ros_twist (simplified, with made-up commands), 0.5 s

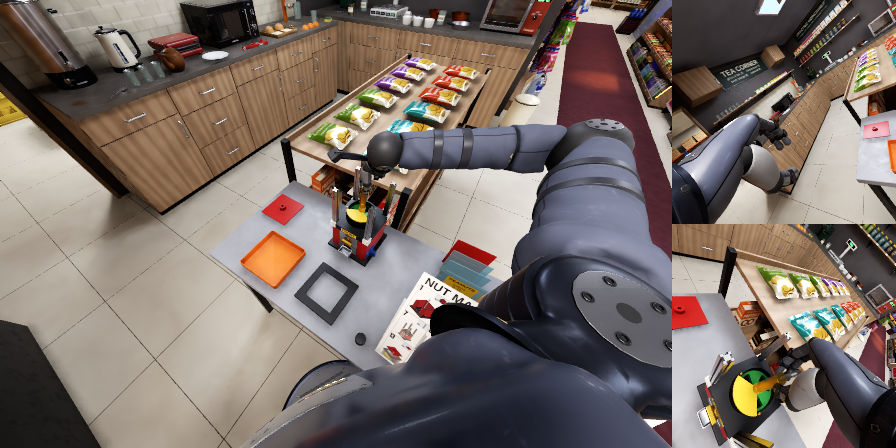R 517 -332 281, 0 1 -100, 87 -50 0, 11, tips 16 34 123, 24 61 125, 6 59 124, -10 42 56, -22 42 51. L 459 370 474, 52 -24 -82, -74 35 -57, 35, tips 15 -22 124, 24 -71 125, 7 -71 125, -10 -40 66, -22 -39 59. Base. Head -27 52. Camera 117 -34 738, 55 -27 -79, -45 -89 0

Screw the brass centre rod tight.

right_twist: {linear: {x: 0.001, y: 0.002, z: 0.000}, angular: {x: 0.00, y: -0.01, z: -1.62}}
right_gripper: {position: 0.000}
right_thumb: {thumb_x: 0.000, thumb_y: 0.000, thumb_z: 0.000}
right_index: {index_x: 0.000, index_y: 0.000, index_z: 0.000}
right_middle: {middle_x: 0.000, middle_y: 0.000, middle_z: 0.000}
right_ring: {ring_x: 0.000, ring_y: 0.000, ring_z: 0.000}
right_little: {little_x: 0.000, little_y: 0.000, little_z: 0.000}
left_twist: {linear: {x: 0.000, y: 0.000, z: 0.000}, angular: {x: 0.00, y: 0.00, z: 0.00}}
left_gripper: {position: 0.034}
left_thumb: {thumb_x: 0.000, thumb_y: 0.000, thumb_z: 0.000}
left_index: {index_x: 0.000, index_y: 0.000, index_z: 0.000}
left_middle: {middle_x: 0.000, middle_y: 0.000, middle_z: 0.000}
left_ring: {ring_x: 0.000, ring_y: 0.000, ring_z: 0.000}
left_little: {little_x: 0.000, little_y: 0.000, little_z: 0.000}
cmd_vel: {linear: {x: 0.000, y: 0.000}, angular: {z: 0.000}}
head: {pan: 0.00, tilt: 0.00}
